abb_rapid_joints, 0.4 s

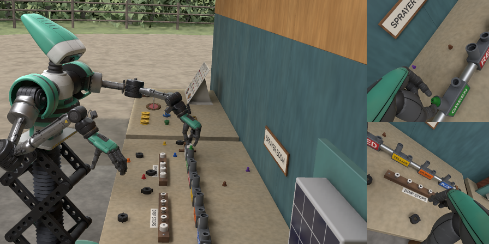R joints 8 55 25 113 59 -89 6, 450 -443 1029, 0 0 -100, 100 1 0, 96, tips 15 -12 123, 21 106 124, 4 106 125, -13 107 122, -28 104 102. L joints 84 27 -79 72 57 -62 37, 661 85 972, 1 1 -100, -98 20 0, 8, tips 15 -30 124, 15 -62 126, 7 -44 64, -10 -41 58, -22 -41 53. Torso joints 279. Base. Camera 962 -1809 1632, -17 94 -28, 98 19 4
T_ROB_R: MoveAbsJ [7.7,55.2,25.0,113.3,59.0,-88.8,5.6], vmax, fine, tool0;
T_ROB_R: g_MoveTo 96.0;
T_ROB_R: Set_thumb [14.9,-12.0,123.1];
T_ROB_R: Set_index [21.1,105.6,124.2];
T_ROB_R: Set_middle [3.9,106.3,125.3];
T_ROB_R: Set_ring [-12.6,106.7,121.6];
T_ROB_R: Set_little [-28.2,104.4,102.2];
T_ROB_L: MoveAbsJ [84.4,26.9,-78.8,72.4,57.1,-62.5,37.5], vmax, fine, tool0;
T_ROB_L: g_MoveTo 8.5;
T_ROB_L: Set_thumb [14.9,-29.5,124.2];
T_ROB_L: Set_index [15.4,-62.2,125.7];
T_ROB_L: Set_middle [6.6,-43.8,64.5];
T_ROB_L: Set_ring [-10.1,-41.1,58.2];
T_ROB_L: Set_little [-21.5,-40.5,52.7];
Set_torso [279.0];
Set_base [0.0,0.0,0.0];

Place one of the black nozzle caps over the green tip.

T_ROB_R: MoveAbsJ [7.9,55.3,25.0,113.3,59.1,-88.9,5.7], vmax, fine, tool0;
T_ROB_L: MoveAbsJ [84.6,41.0,-77.3,82.6,65.8,-60.4,25.4], vmax, fine, tool0;
T_ROB_L: g_MoveTo 29.9;
T_ROB_L: Set_thumb [14.9,-15.9,124.2];
T_ROB_L: Set_index [15.1,-77.7,125.7];
T_ROB_L: Set_middle [6.6,-43.3,71.0];
T_ROB_L: Set_ring [-10.0,-40.8,63.2];
T_ROB_L: Set_little [-21.5,-39.5,57.7];
Set_torso [278.1];
